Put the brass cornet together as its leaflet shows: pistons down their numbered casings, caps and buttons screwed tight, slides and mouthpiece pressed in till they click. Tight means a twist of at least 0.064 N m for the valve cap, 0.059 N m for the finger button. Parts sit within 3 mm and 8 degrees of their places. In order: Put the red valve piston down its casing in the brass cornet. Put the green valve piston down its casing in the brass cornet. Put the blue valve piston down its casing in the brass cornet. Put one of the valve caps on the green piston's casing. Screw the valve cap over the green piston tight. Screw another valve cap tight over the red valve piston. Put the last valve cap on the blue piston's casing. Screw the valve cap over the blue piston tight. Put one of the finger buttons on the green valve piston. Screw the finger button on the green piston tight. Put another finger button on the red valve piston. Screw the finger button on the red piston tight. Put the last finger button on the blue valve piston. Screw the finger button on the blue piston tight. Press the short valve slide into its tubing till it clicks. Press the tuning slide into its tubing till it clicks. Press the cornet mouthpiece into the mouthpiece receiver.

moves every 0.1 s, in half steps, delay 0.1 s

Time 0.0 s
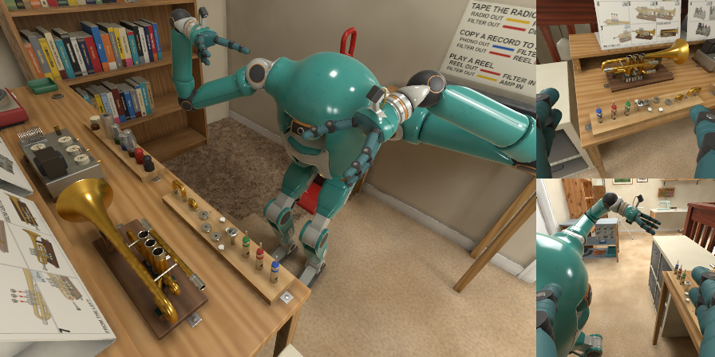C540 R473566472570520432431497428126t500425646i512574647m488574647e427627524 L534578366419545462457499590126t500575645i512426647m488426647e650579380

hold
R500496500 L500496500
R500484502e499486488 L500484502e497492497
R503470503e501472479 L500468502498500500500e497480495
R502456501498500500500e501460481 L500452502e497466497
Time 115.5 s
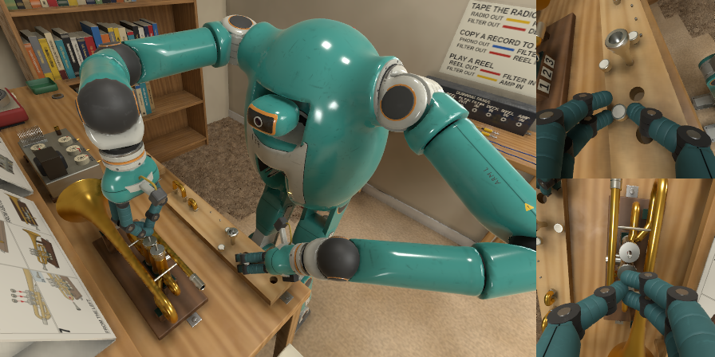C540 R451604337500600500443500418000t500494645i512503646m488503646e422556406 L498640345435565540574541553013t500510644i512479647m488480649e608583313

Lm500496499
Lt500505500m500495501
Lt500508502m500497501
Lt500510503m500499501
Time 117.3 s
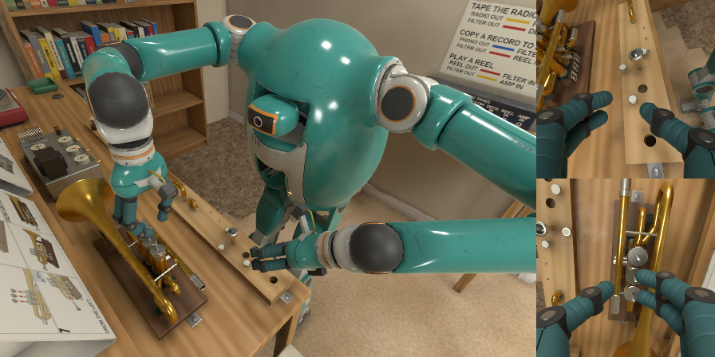C540 R456602339500600500443500418022t500480646i512519647m488519646e423555405 L508619335436566541571529564029t500522646i512479647m488474648e617561314

R586506491500506500500e522502482 L555444441520482489500e537444534
R585510493500506500500e540506463 L552448444520484489500e530460530
R586520497502506500500e545514464 L550446446518486489500e532494529
R587532501500506500500 L550444446516486490500e534532531
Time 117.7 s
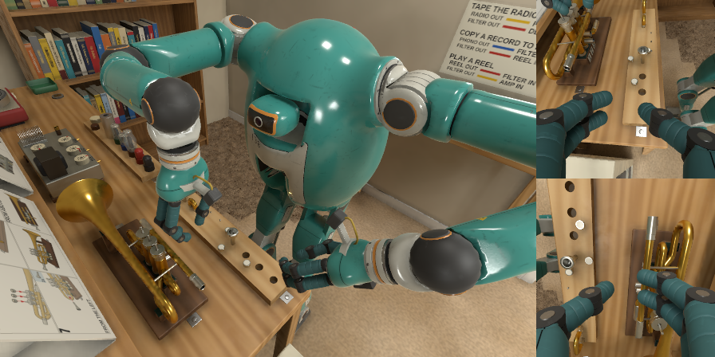C540 R474603338500600500440500420023t500480646i512520647m488520646e431556398 L520606322437565542564513576027t500521646i512479647m488474647e626548321

R577554512e523512486 L546456453514486490500e528546522
R567566520e523542486 L536464462513490493500e516538515
R550578527e515562492 L521482478507494496500e508524506
R538572528 L506490490502498500500e502510501
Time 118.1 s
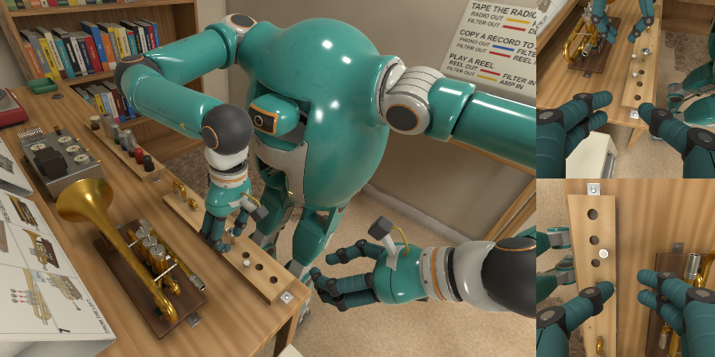C540 R491613340500600500437500422023t500480646i512520647m488520646e438561393 L530596313437564543557501582027t500521646i512479647m488474647e631555326

R525562525
R517550520
R511528512
R503510505
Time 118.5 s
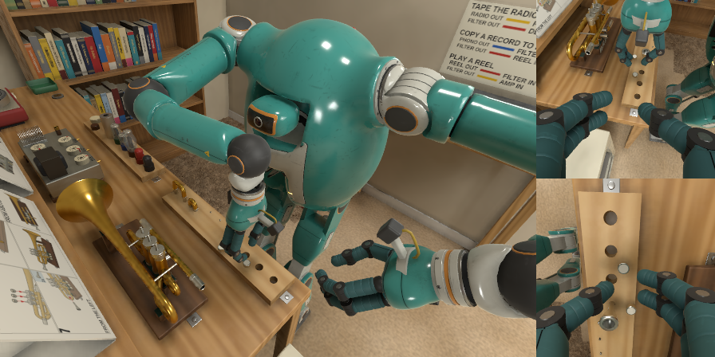C540 R497626345500600500437500422023t500480646i512520647m488520646e440570393 L531595311437564543556500583027t500521646i512479647m488474647e632556326

R500502500
hold
hold
R500514500
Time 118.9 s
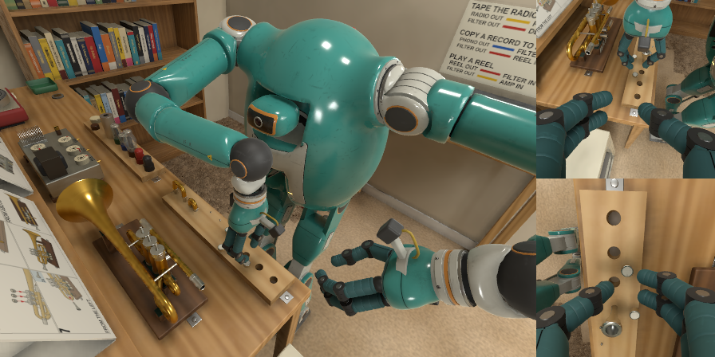C540 R498628346500600500437500422023t500480646i512520647m488520646e440571393 L531595311437564543556500583027t500521646i512479647m488474647e632556326

R500532500502500501500
R502544500
R502544500
R500538500
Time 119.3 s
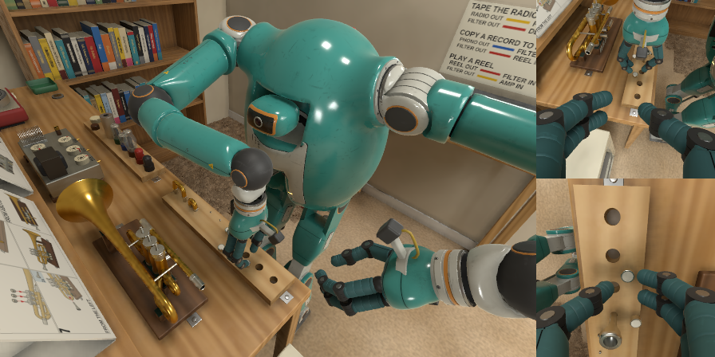C540 R498634346500600501437500422023t500480646i512520647m488520646e441574394 L531595311437564543556500583027t500521646i512479647m488474647e632556326

R498526500
R500516500
R500506500
hold
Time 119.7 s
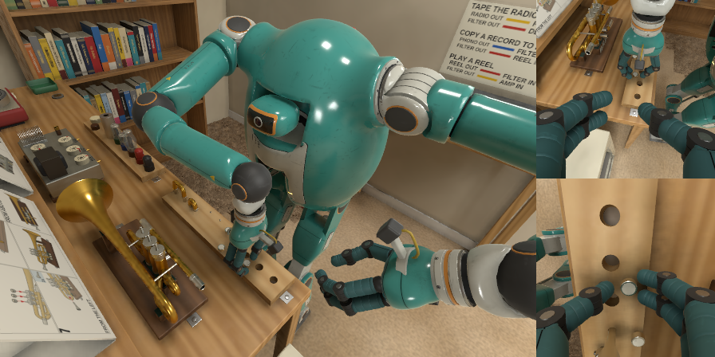C540 R498640346500600501437500422023t500480646i512519647m488520646e442577394 L531595311437564543556500583027t500521646i512479647m488474647e632556326

hold
Rt500505500i500495500m500495500
hold
Rt500505500
Rt500505500i500495500m500495500
Rt500505500i500495500m500495500
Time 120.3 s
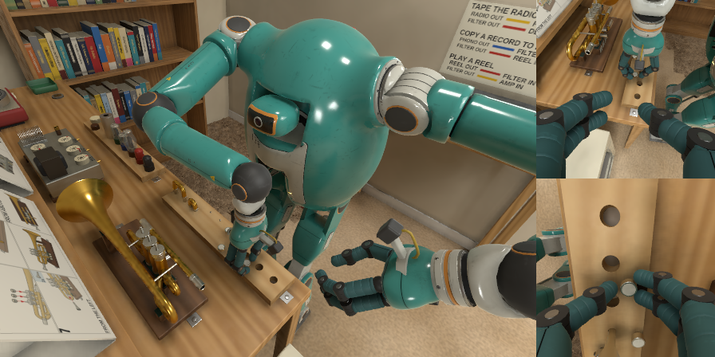C540 R498640346500600501437500422014t500484646i512515647m488515646e442577394 L531595311437564543556500583027t500521646i512479647m488474647e632556326

Rt500505500i500495500
Rt500501500i500498500m500495500
Rt500504498i500498499m500498499
Rt500508497i500495498m500495498
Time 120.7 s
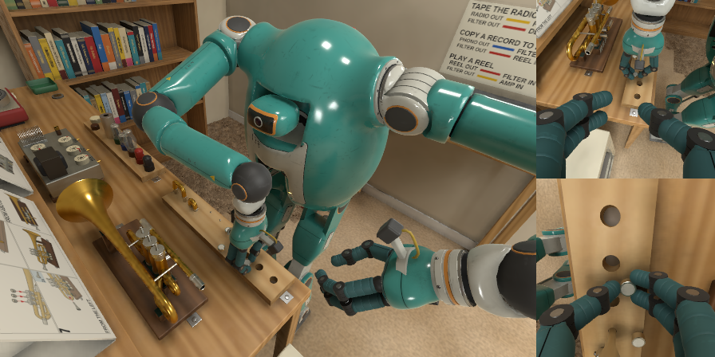C540 R498640346500600501437501422009t500486646i512512647m488512647e442577394 L531595311437564543556500583027t500521646i512479647m488474647e632556326

Rt500511495i500493497m500494497
R500492500
R500468500t500510496i500492497m500492497
R498440499
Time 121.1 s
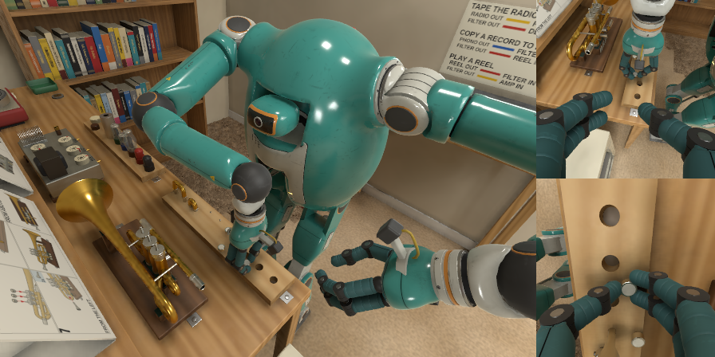C540 R498638346500600501437500422006t500488645i512512647m488512647e441576394 L531595311437564543556500583027t500521646i512479647m488474647e632556326

R494418500
R479408499498498499500e478446501
R454408499500496498500
R431418497500494500500
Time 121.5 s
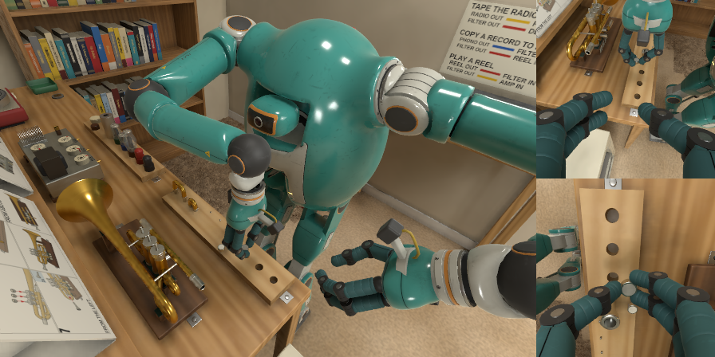C540 R496623346500600500438500422006t500488645i512512647m488512647e438568394 L531595311437564543556500583027t500521646i512479647m488474647e632556326

R417430496500494500500
R408442494500494500500
R400454488502494500500
R397466483502494500500
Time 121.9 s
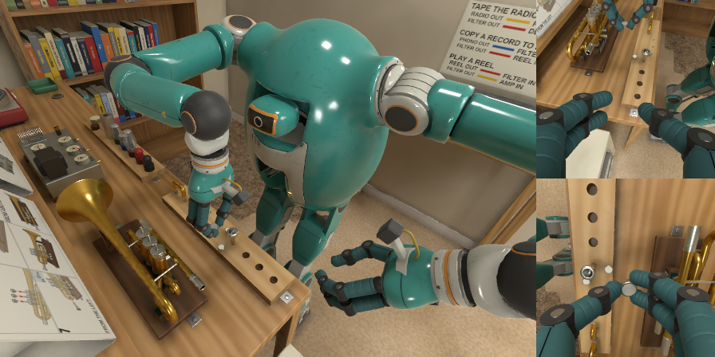C540 R479608345500600499441499419006t500488645i512512647m488512647e429559400 L531595311437564543556500583027t500521646i512479647m488474647e632556326

R401480477
R412494477
R431502478
R450504484
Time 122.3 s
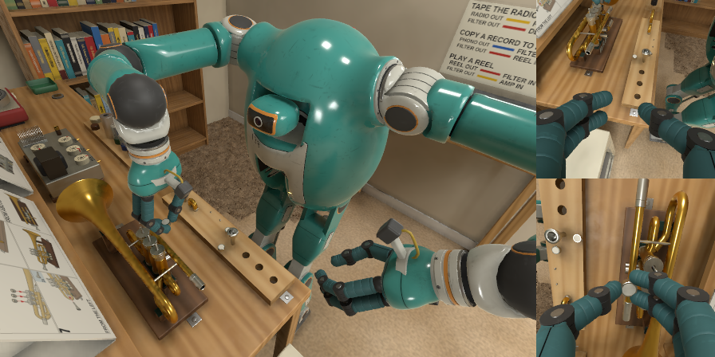C540 R456603339501600500444500417006t500488645i512512647m488512647e422556406 L531595311437564543556500583027t500521646i512479647m488474647e632556326

R477502491
hold
hold
hold
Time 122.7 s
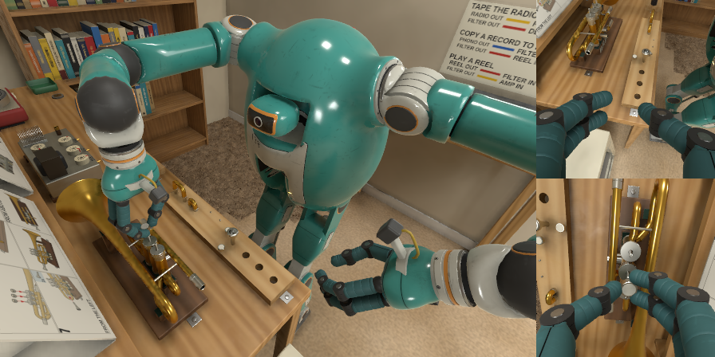C540 R451603338500600500444500417006t500488645i512512647m488512647e422556406 L531595311437564543556500583027t500521646i512479647m488474647e632556326

hold
R500504498
R499506496
R500510498
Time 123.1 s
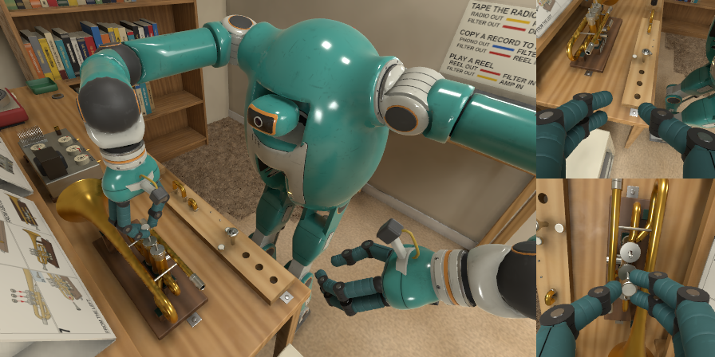C540 R451604337500600500444500417006t500488645i512512647m488512647e422556406 L531595311437564543556500583027t500521646i512479647m488474647e632556326

R500514500
R500512500
R500508500
R500506500
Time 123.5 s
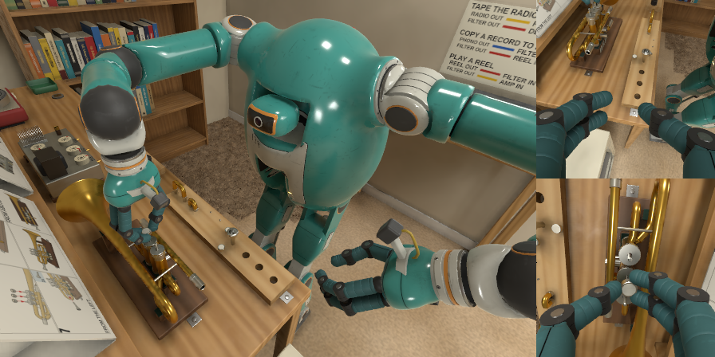C540 R451606337500600500444500417006t500488645i512512647m488512647e422557406 L531595311437564543556500583027t500521646i512479647m488474647e632556326

R500506500500502500500
R500506500500514500500
R500506500500526500500
R500504502500532502500
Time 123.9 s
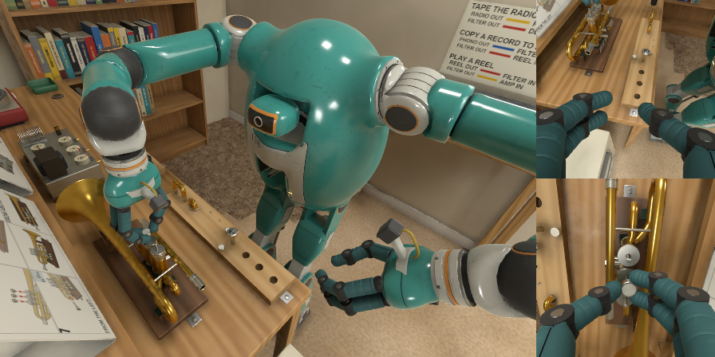C540 R452606337500600499438500422006t500488645i512512647m488511646e423558406 L531595311437564543556500583027t500521646i512479647m488474647e632556326

R500504502500532502500e500496500
R500504500500520500500
R498504500
hold
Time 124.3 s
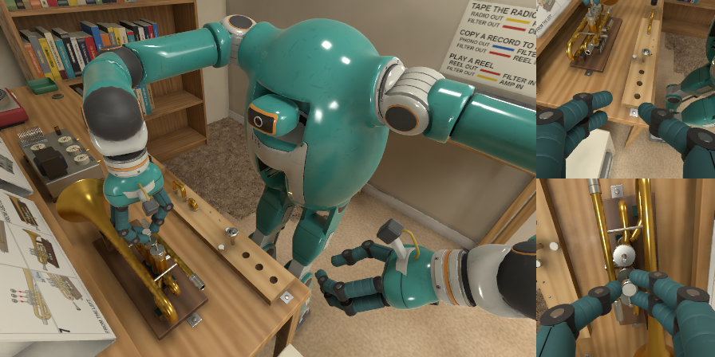C540 R452606337500600499425499433006t500489645i512512647m488511646e423557406 L531595311437564543556500583027t500521646i512479647m488474647e632556326

hold
R498500500500488500500
R498496500502474500500
R500488500502468500500
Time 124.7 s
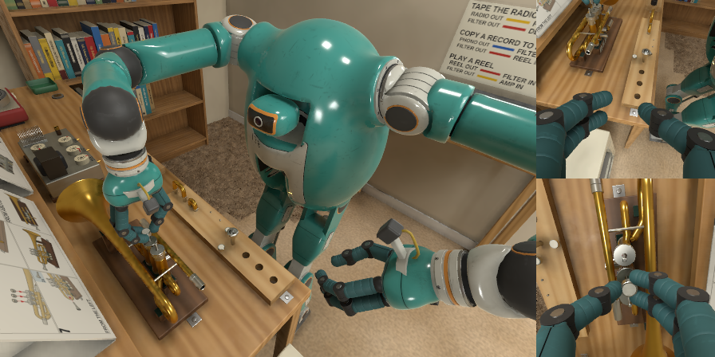C540 R451606337500600499430499429006t500489645i512512647m488511646e422557406 L531595311437564543556500583027t500521646i512479647m488474647e632556326

R500482500500468500500
R500486500500480500500
hold
R500500500
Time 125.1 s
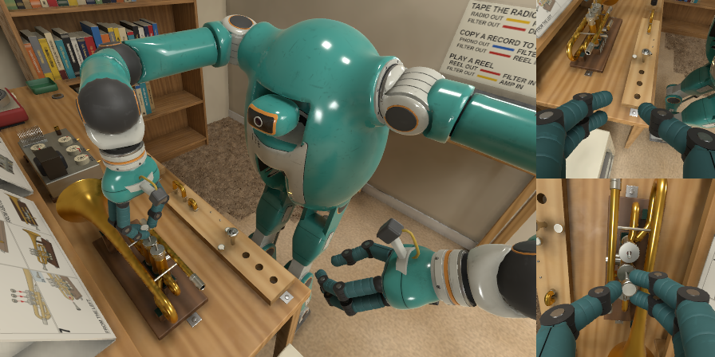C540 R451604337500600500443500418006t500489645i512512647m488511646e423556406 L531595311437564543556500583027t500521646i512479647m488474647e632556326

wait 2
R500504502
R499508502
R498510500
R500512500
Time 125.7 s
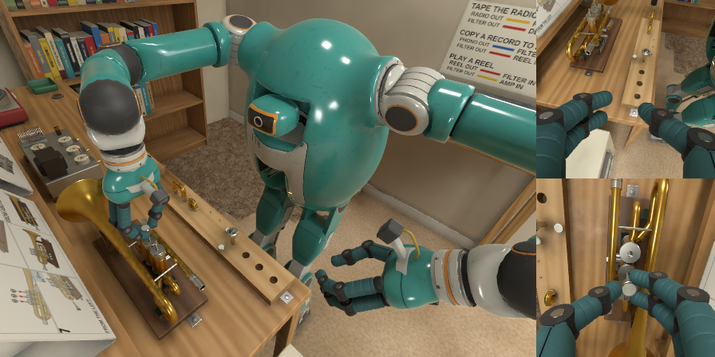C540 R451605337500600500443500418006t500489645i512512647m488511646e422556406 L531595311437564543556500583027t500521646i512479647m488474647e632556326

R500510500
R500508500
R500506500
R500506502500502500500t500508497i500491497m500492497
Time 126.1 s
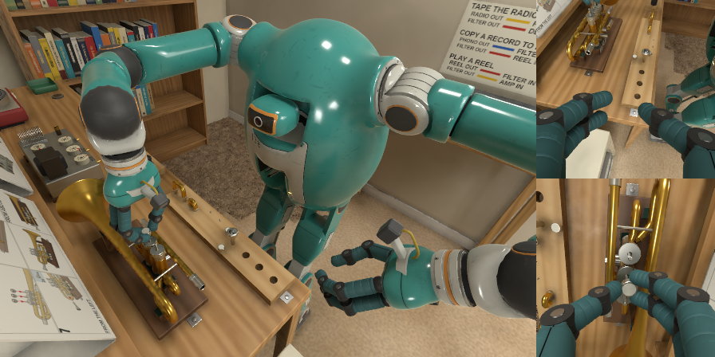C540 R451606337500600500443500418006t500489645i512512647m488511646e422557406 L531595311437564543556500583027t500521646i512479647m488474647e632556326

R500506502500512500500
R500506500500526500500
R500506500500532500500
R500502500500530500500
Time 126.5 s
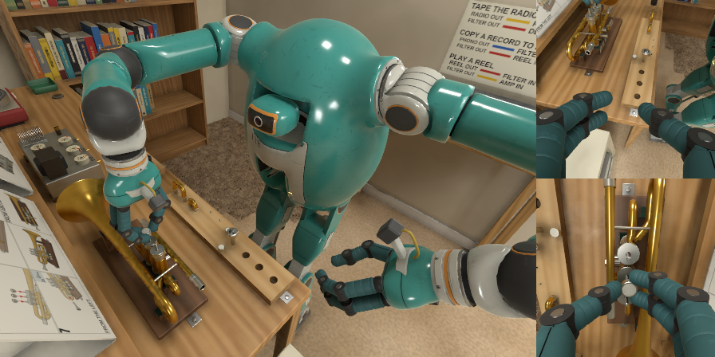C540 R451607337500600500436500423006t500488645i512512647m488511646e422558406 L531595311437564543556500583027t500521646i512479647m488474647e632556326

R500502500500520500500
hold
hold
Rt500507498i500494498m500494498
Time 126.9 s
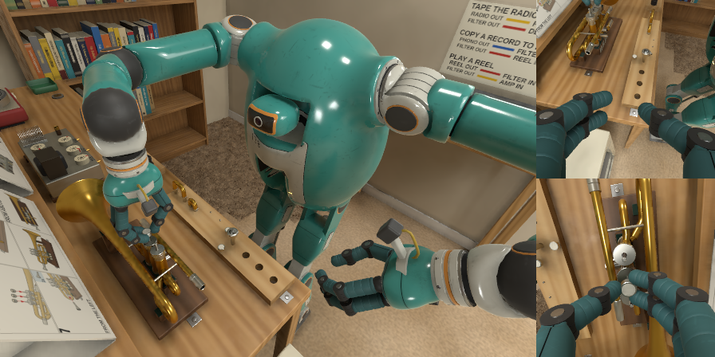C540 R451607337500600500425500434006t500488645i512511647m488511646e422558406 L531595311437564543556500583027t500521646i512479647m488474647e632556326

Rt500502499i500498499m500498499
Rt500499500i500501500m500501500
Rt500498500i500502500m500502500
Rt500497500i500504500m500503500
Rt500496500i500505500m500505500
Rt500494500i500506500m500507500
Rt500496500i500504500m500505500
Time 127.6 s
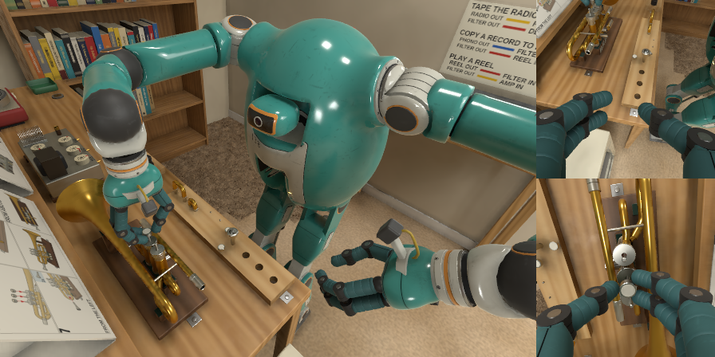C540 R451607337500600500425500434013t500484646i512515647m488514647e422558406 L531595311437564543556500583027t500521646i512479647m488474647e632556326

hold
hold
R496500501500498500500
R476500504500490500500
